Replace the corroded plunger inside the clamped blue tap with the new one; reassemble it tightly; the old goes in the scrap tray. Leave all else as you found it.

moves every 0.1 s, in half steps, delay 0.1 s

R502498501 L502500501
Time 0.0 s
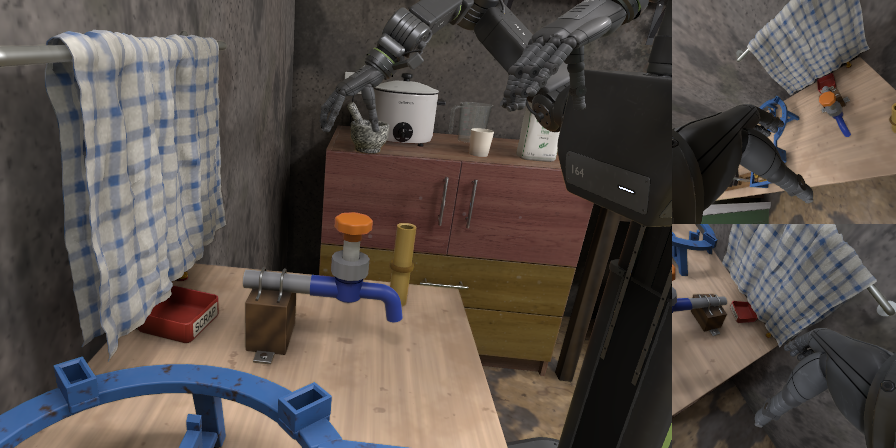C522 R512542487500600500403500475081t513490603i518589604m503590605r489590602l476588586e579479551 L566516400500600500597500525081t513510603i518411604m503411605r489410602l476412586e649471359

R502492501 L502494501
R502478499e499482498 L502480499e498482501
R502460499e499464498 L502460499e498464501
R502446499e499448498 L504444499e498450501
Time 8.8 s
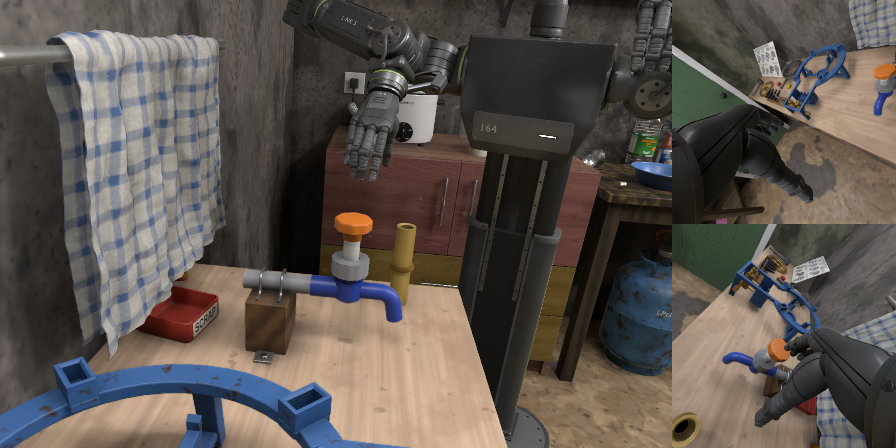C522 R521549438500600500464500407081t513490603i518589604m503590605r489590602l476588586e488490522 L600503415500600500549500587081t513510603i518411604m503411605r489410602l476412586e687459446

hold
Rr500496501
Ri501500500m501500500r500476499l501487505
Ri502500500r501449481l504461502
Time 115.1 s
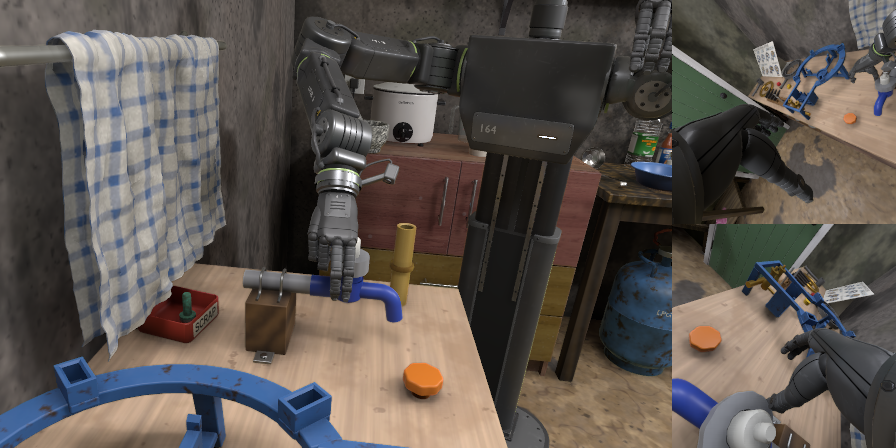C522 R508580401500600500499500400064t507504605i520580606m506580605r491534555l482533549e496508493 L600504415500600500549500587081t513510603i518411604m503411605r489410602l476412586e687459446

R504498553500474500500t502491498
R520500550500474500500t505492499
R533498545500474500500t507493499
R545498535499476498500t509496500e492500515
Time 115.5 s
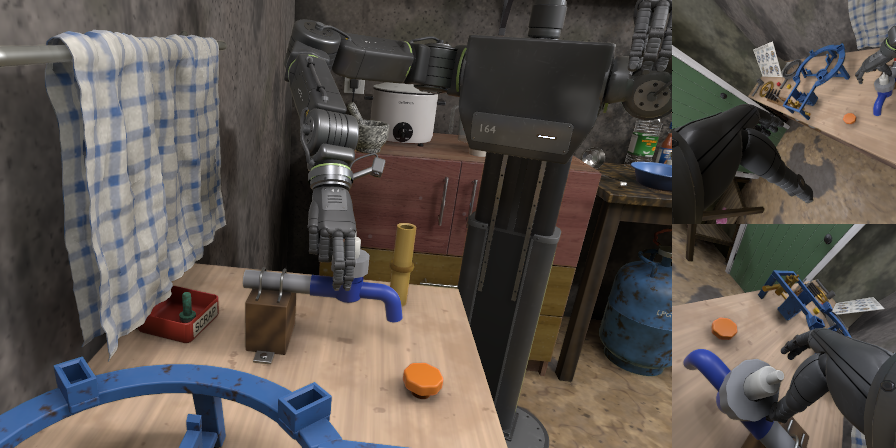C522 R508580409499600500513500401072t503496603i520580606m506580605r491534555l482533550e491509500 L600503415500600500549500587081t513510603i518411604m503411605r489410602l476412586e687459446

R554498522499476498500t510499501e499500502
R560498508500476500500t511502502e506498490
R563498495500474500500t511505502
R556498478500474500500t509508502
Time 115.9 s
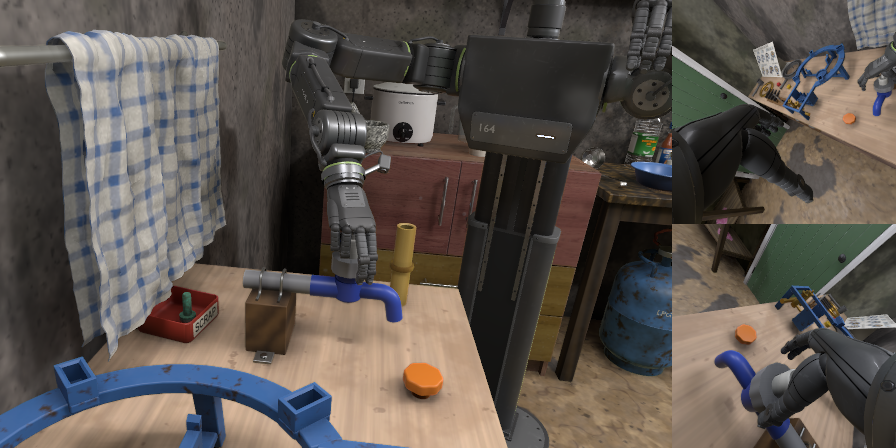C522 R515580413500600499527499404079t512489602i520580606m506580605r491534555l482533550e490509502 L599503416500600500549500587081t513510603i518411604m503411605r489410602l476412586e687459446

R547500468500474500500t504511502
R532500460500476500500t499510502
R520500459500474500500t496510501
R503498460500474500500t494508501
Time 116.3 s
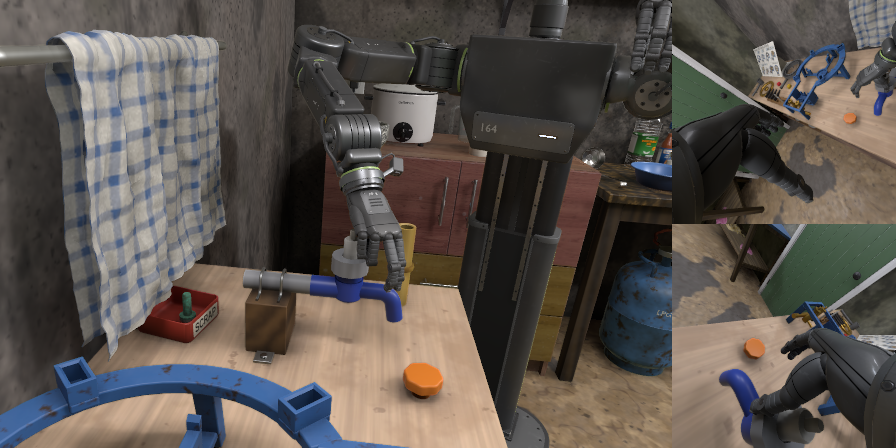C522 R523580408500600500540500408071t522497604i520580606m506580605r491534555l482533550e493511497 L600504415500600500549500587081t513510603i518411604m503411605r489410602l476412586e687459446

R490498465500474500500t492505500
R476500474500474500500t490502500
R468500484500474500500t490498500
R462500498499474498500t491496500
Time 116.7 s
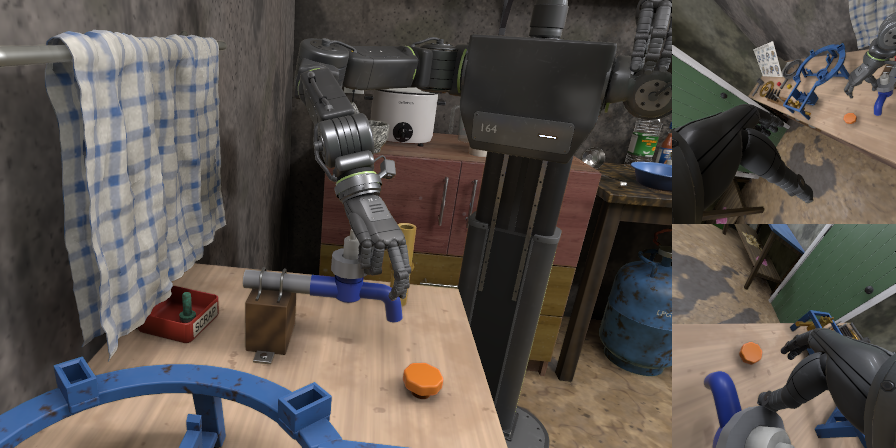C522 R522580402500600500553501415062t516506605i520580606m506580605r491534555l482533550e496517492 L600503415500600500549500587081t513510603i518411604m503411605r489410602l476412586e687459446

R460500511498474499500t493493499
R462500527498474499500t495491499
R470500540498474501500t499490499
R481500551500476500500t502489499
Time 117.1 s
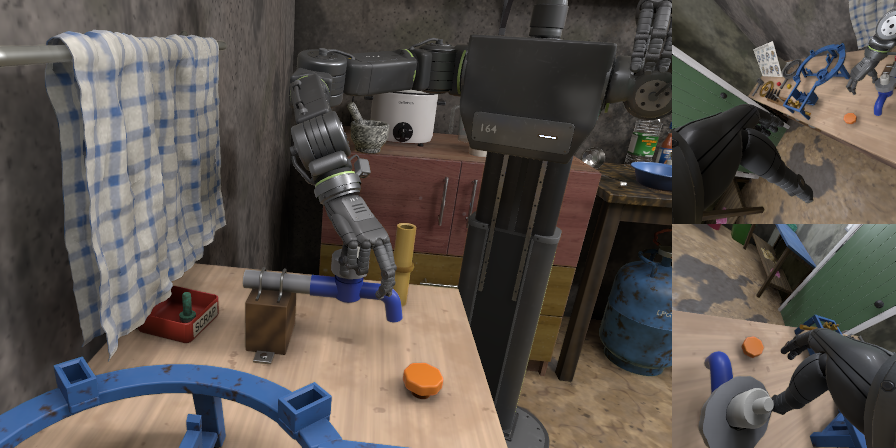C522 R516580403500600500564500423064t506504605i520580606m506580605r491534555l482533550e496521492 L600504415500600500549500587081t513510603i518411604m503411605r489410602l476412586e687459446

R495500555500476500500t505491499e481500528
R510500557502476499500t508493499
R524500556500474500500t511497500
R538498547500474500500t512501501
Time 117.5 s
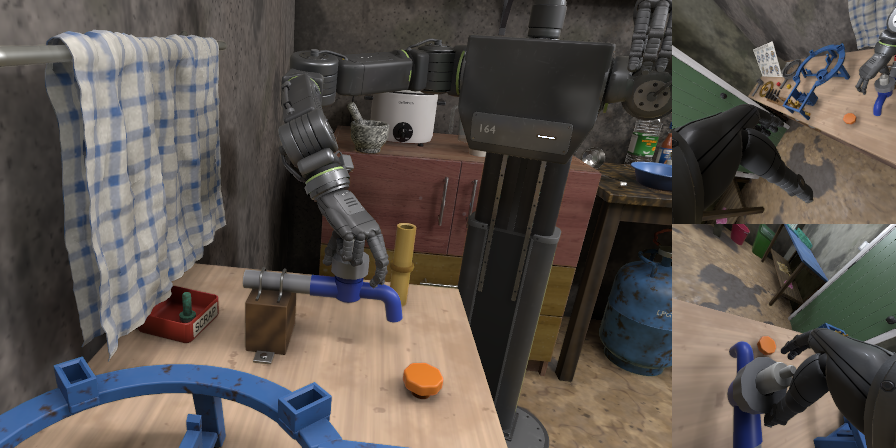C522 R514581411500600499574500433076t504492602i520580606m506580605r491534555l482533550e493522497 L599503415500600500549500587081t513510603i518411604m503411605r489410602l476412586e687459446

R548498536500474500500t512504502
R556498522502476499500t510507502
R558498507502476499500t505509502
R554500493502476501500t500510502
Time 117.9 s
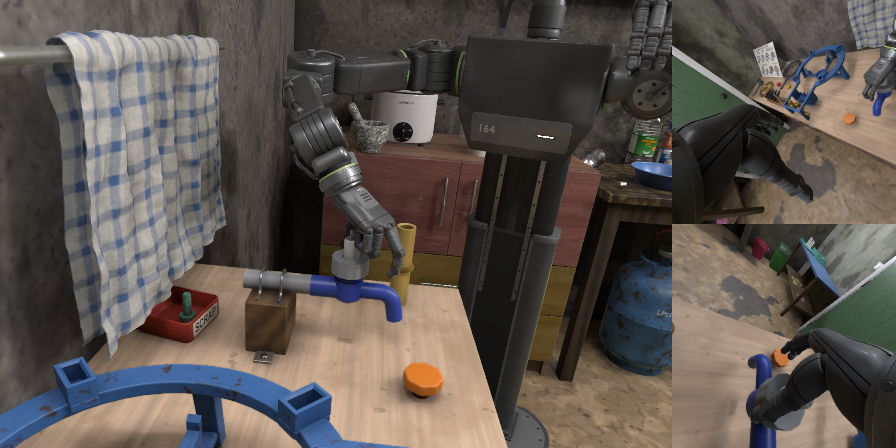C522 R521581417500600499583499444077t519491603i520580606m506580605r491534555l482533550e491522500 L599503416500600500549500587081t513510603i518411604m503411605r489410602l476412586e687459446

R548500480500474500500t497510501
R536500473500474500500t495509501
R522500467500474500500t493506501
R504500463500474500500t492503501
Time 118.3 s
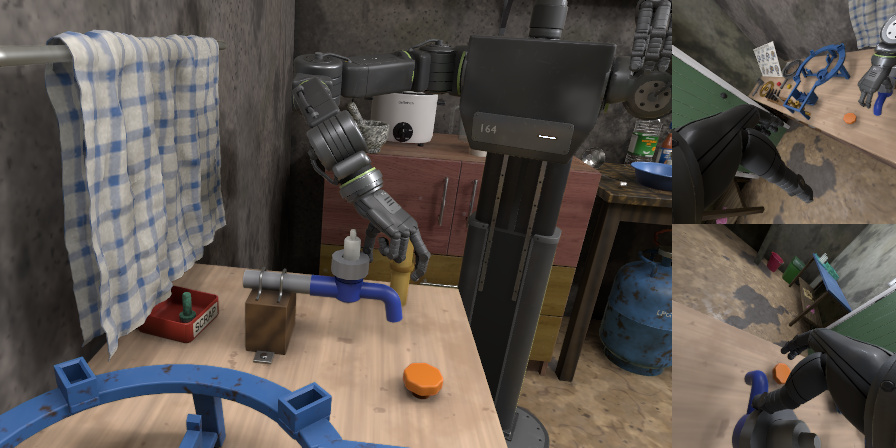C522 R528581414500600500590500457066t522502605i520580606m506580605r491534555l482533550e496524493 L600503415500600500549500587081t513510603i518411604m503411605r489410602l476412586e687459446

R492500465500474500500t489500500
R478500473500474500500t489497499
R468500482500474500500t490494499
R460500497500474500500t493491499
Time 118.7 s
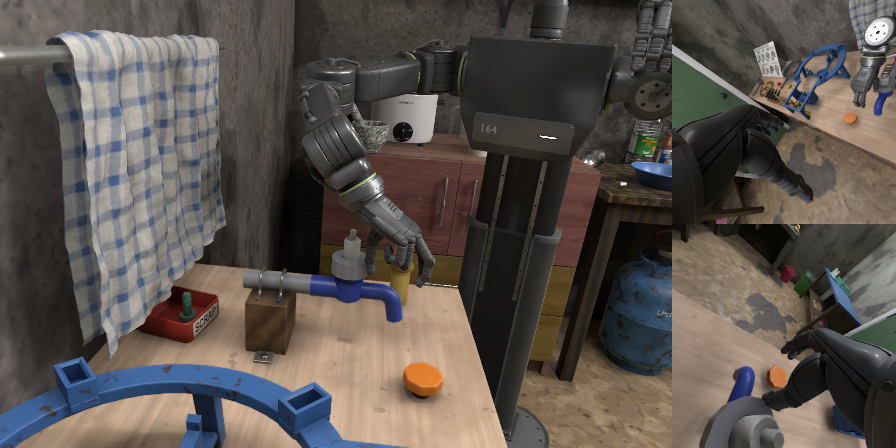C522 R526581408500600500596500471061t510507605i520580606m506580605r491534555l482533550e502525485 L600504415500600500549500587081t513510603i518411604m503411605r489410602l476412586e687459446

R455500509500474500500t497490499e523498477
R450500522500474500500t500490498e513490486
R448498529500476500500t504491499e507486494
R450496537500478500500t506492499e498484499
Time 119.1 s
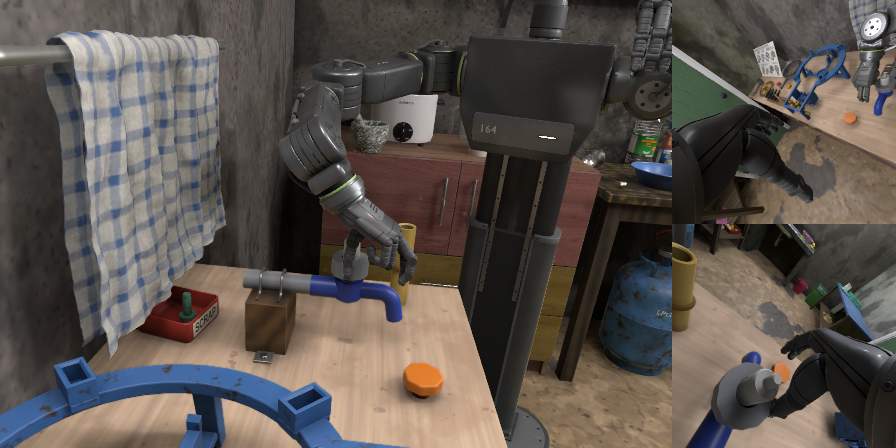C522 R520581409500600500599500483068t504499604i520580606m506580605r491534555l482533550e504525483 L600504415500600500549500587081t513510603i518411604m503411605r489410602l476412586e687459446

R458496541500482500500t508495500e489482511
R469496538499486502500t506500500e484480511
R480496533501490502500t503503501e486486510
Rt501504501e493490506
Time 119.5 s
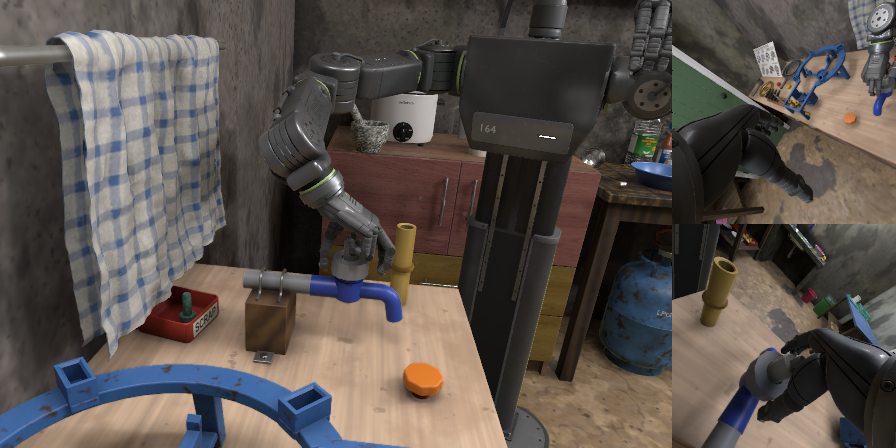C522 R513581415500600500600500493074t512494604i520580606m506580605r491534555l482533550e502522485 L600503415500600500549500587081t513510603i518411604m503411605r489410602l476412586e687459446

R497498511500496500500
R500498506
Rt500501500
hold
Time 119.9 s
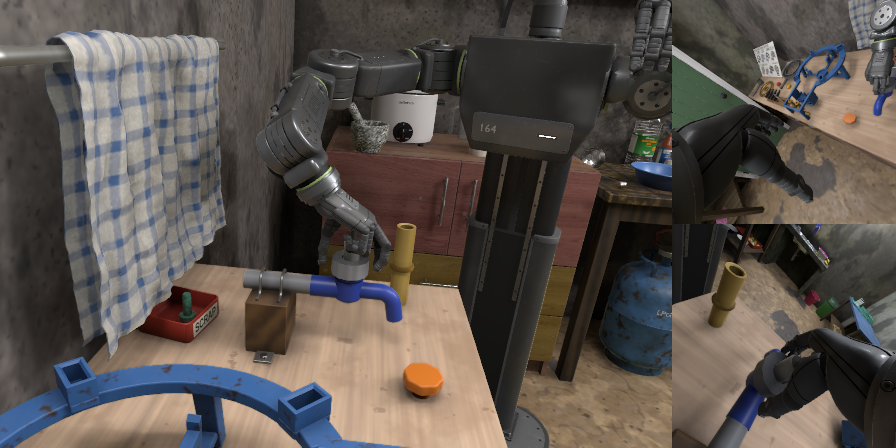C522 R512580417500600500600500495070t513498604i520580606m506580605r491534555l482533550e501521486 L600503415500600500549500587081t513510603i518411604m503411605r489410602l476412586e687459446

hold
R501498502500502500500t500505500i500496500m500494500
Rt500506500
R501498502500504500500i500496500m500495500
R501500504500508500500t500505500i500496500m500496500
R501500504500528500500i500496500
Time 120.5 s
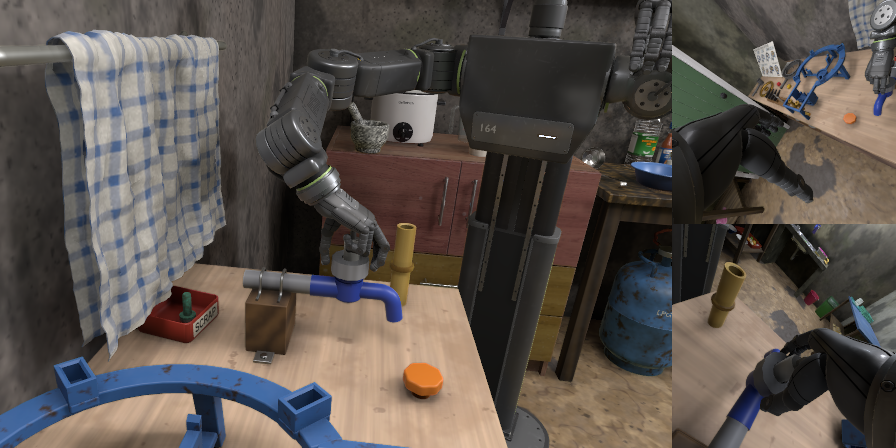C522 R512580417500600500600500494059t513503604i520576606m505574605r491534555l482533550e500521486 L600503415500600500549500587081t513510603i518411604m503411605r489410602l476412586e687459446

R501500504500550500500t500501500i500501500m500499500
R501498504500566500500t500510500i500496500m500495500r500500499
R501498504500576500500t501520498i499491500m500490499r500500497l501500498e459478559
R501498504498578499500t502527496i499487500m500487498
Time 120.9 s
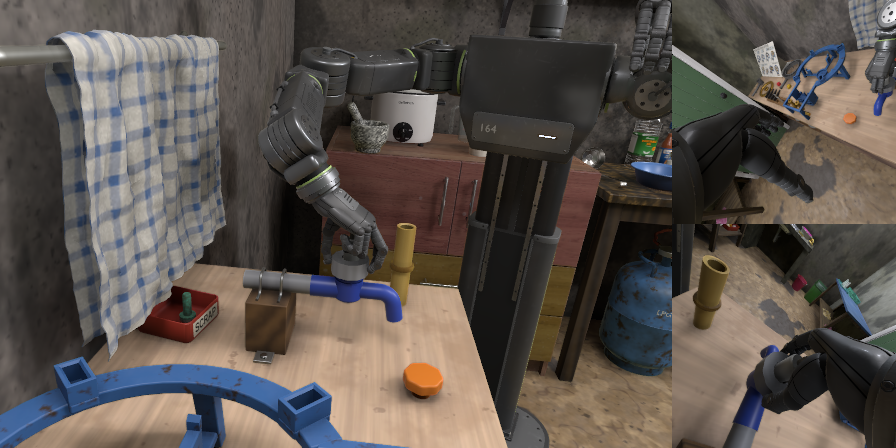C522 R512581417499600500596501473054t512506604i520574606m505572605r491534555l482533550e496520492 L600503415500600500549500587081t513510603i518411604m503411605r489410602l476412586e687459446

R503498503498580499500t502521497i499491499m499489498
R502498501498580499500t502514499i499494500m499493499r500500498l501500498
R502498501499576498500t502510500i499497500m500495500r500500498e483460536
R502498501499556498500t502507500i500498500m500497500r500500498l500500498
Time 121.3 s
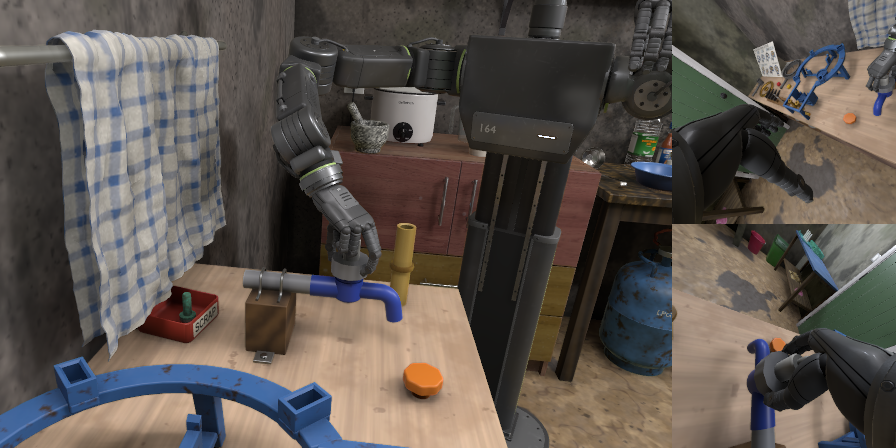C522 R512581417499600500573501431051t512508605i520572606m505571605r491533552l482533547e490514502 L600503415500600500549500587081t513510603i518411604m503411605r489410602l476412586e687459446

Rt502505500i500499500m500497500r500500498l500500498
Rt502504500i500501500m500498500r500501498
Ri499500500r500501499l500501499
Rt502507500i500499500m500497499
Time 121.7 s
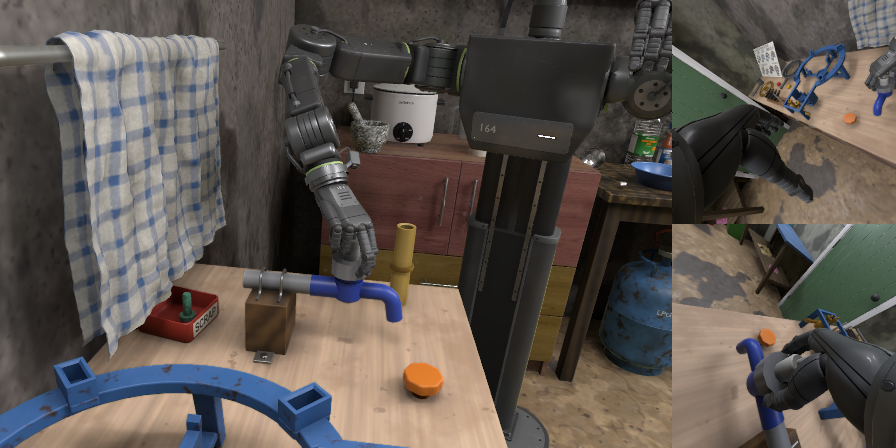C522 R512581417500600500559500419053t512507605i520573606m505572605r492534550l482533545e490511504 L600503415500600500549500587081t513510603i518411604m503411605r489410602l476412586e687459446

Rt503511499i500496500m500495499r500501499l500501499
Rt503517499i500493500m499492499
Rt504531494i499486499m499485497
R502498501500502500500t506545484i498478496m499477493r500501499
R502498501500504500500t506546483i498478496
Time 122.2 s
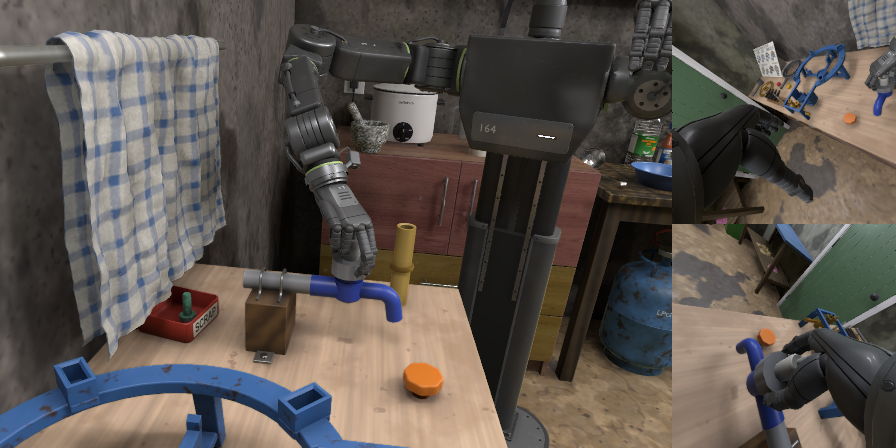C522 R512581417500600500558500419050t512509605i520571606m505571605r492535549l482534544e490511504 L600503415500600500549500587081t513510603i518411604m503411605r489410602l476412586e687459446

R502498501498508501500t506547481i498476495m500475492l500501499
R502498501498530501500r500501499
R502498501500554500500i498475495e504456501
R502498501500572500500e510444493
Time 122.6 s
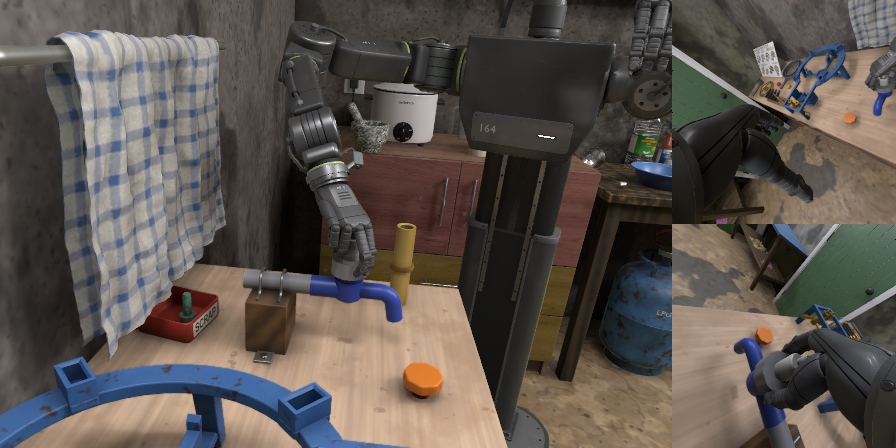C522 R512581417500600500551500414048t512509604i520571605m505570605r492536548l482535543e489510504 L600503415500600500549500587081t513510603i518411604m503411605r489410602l476412586e687459446

R505498503500580500500e512452490
R505500503500582500500e505480496
R504498501498580499500t510547481i497476495e496518501
R500498500498562499500
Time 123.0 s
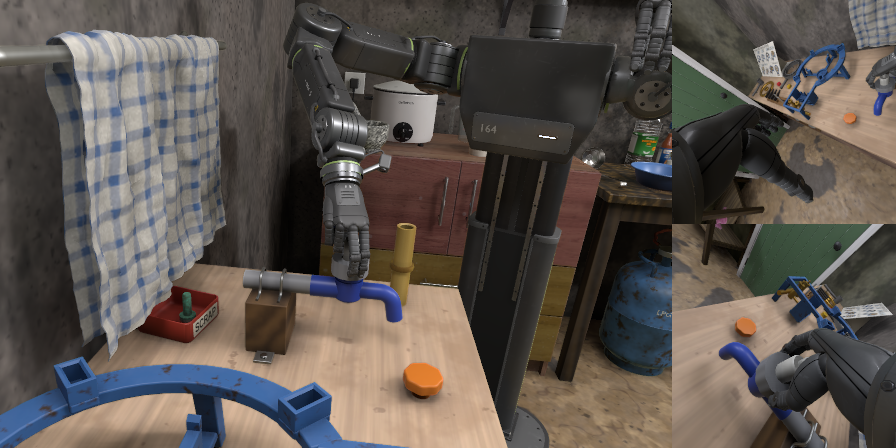C522 R513581417500600501507501400048t504510604i522569605m507571605r492536547l482535543e490503504 L600503415500600500549500587081t513510603i518411604m503411605r489410602l476412586e687459446

Rt518547482m498473492
R498496499498520501500
Rt521547481
hold
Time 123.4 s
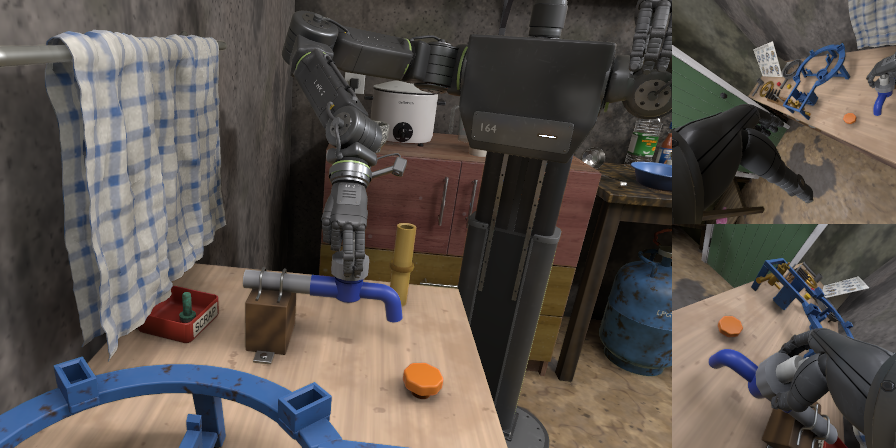C522 R513581417500600500492500400047t502510603i523569605m508571605r492536547l482535543e490506504 L600503415500600500549500587081t513510603i518411604m503411605r489410602l476412586e687459446

R498498501t523548480i495478495m496473491
hold
hold
R498498501500526500500
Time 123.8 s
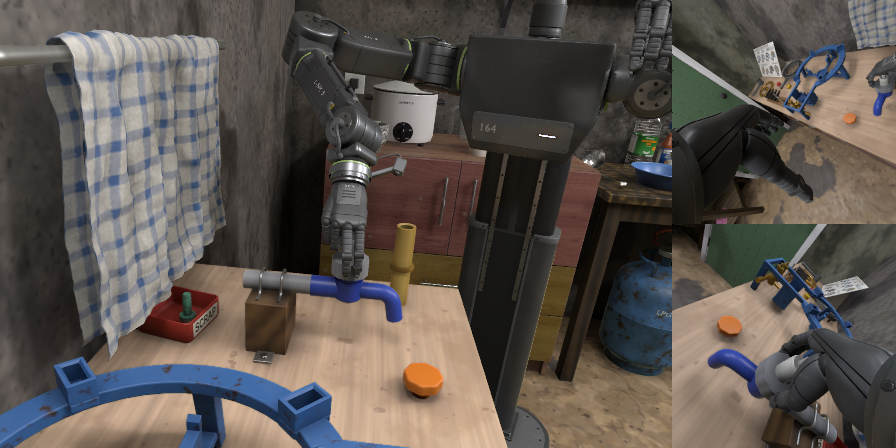C522 R512581417500600500492500400048t505510604i522569605m507571605r492536547l482535543e490506505 L600503415500600500549500587081t513510603i518411604m503411605r489410602l476412586e687459446

R498498501500548500500
R500498500500564500500t521548479i494476495
R502496499500568500500m499476492
R504496501498552501500
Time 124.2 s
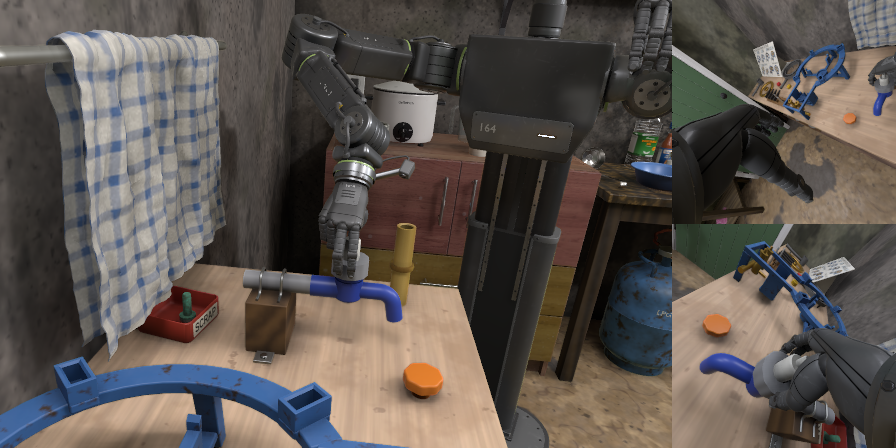C522 R512581417500600500467500405047t507510604i520570605m505569605r492536547l482535543e490507503 L599503415500600500549500587081t513510603i518411604m503411605r489410602l476412586e687458446

R506496500498534501500
Rm501479494
hold
hold
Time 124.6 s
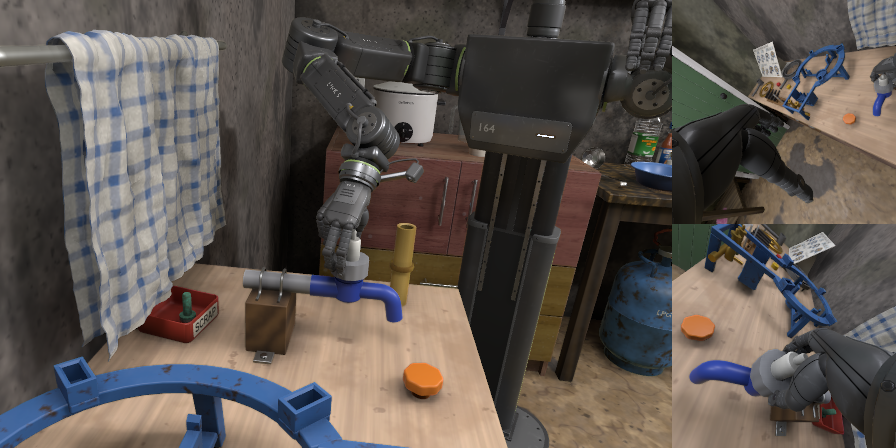C522 R511581418500600499455499411045t507511604i519570605m503567605r492536547l482535543e491508502 L599503416500600500549500587081t513510603i518411604m503411605r489410602l476412586e687459446

hold
R512498497500502500500t516538488i498480497m500485496
R512498497500500500500t506513499i499493500m500495499
Rt500499500i500501500m500501500
R512498497502498499500t501499500i500501500
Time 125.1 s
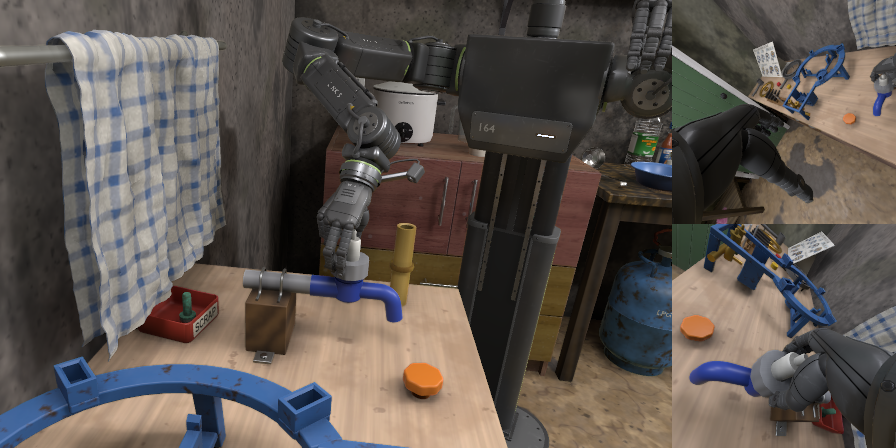C522 R511581417500600499455499411048t504509604i518571605m503568605r492536547l482535543e491508501 L599503415500600500549500587081t513510603i518411604m503411605r489410602l476412586e687459446

Rt503499500i500502500m500501500
R506498500500494500500t503499500i500502500m500501500
R504496501500482500500t504497500i500505500m501505500r500499501l500499501
R502496501500468500500t507490500i501510500m502512500r500500503l500500502e496492509
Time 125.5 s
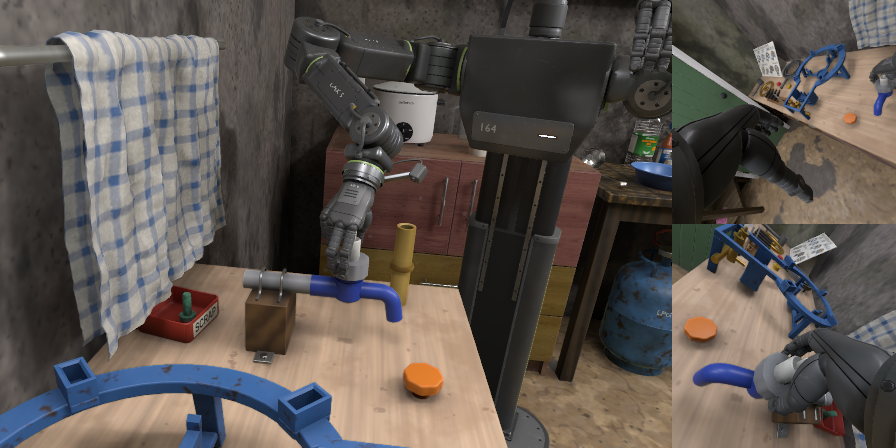C522 R512581417500600500458500409055t506505603i518574605m503571605r492536547l482535543e491508502 L600503415500600500549500587081t513510603i518411604m503411605r489410602l476412586e687459446

R501498502500458500500t508490500i501510500m502515500r500499504l500499503
R501498502500456500500t505495500i501505500m502507500l501497503
R501498502498468501500t501501501i501500500m501499500r500497504l501498504
Rt500503501i501497500m500495500r500499504
